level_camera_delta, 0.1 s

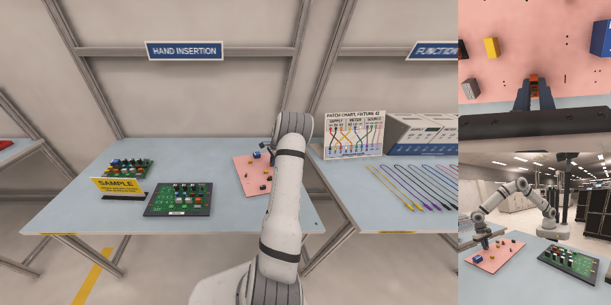R 265 627 699, 0 100 0, -21 0 98, 12. Base. Head -17 38. Camera 658, 0 61 79, 100 0 0

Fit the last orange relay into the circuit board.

R500497500500500500489 B500500500
